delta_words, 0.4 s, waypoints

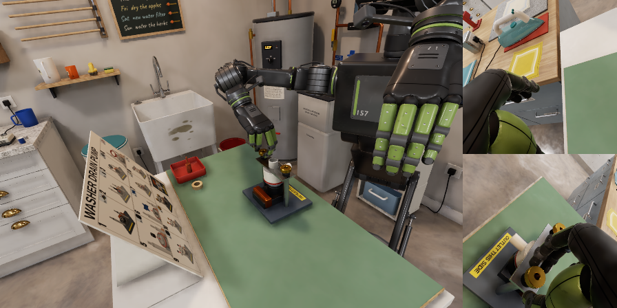R 49 338 604, 0 100 -2, 58 -1 -81, 28, tips 15 24 124, 24 67 125, 6 68 125, -10 43 56, -22 42 51. L 220 192 317, 0 100 0, 65 0 76, 96, tips 15 12 123, 21 -106 124, 4 -106 125, -13 -107 122, -28 -104 102. Base. Camera 496, -6 49 87, 99 12 0

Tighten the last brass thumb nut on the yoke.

R down 1 near 1 ccw 54 tipleft 1 close 1t500500500i499497500m500499500r500499500l500500500 L right 0 B500500500
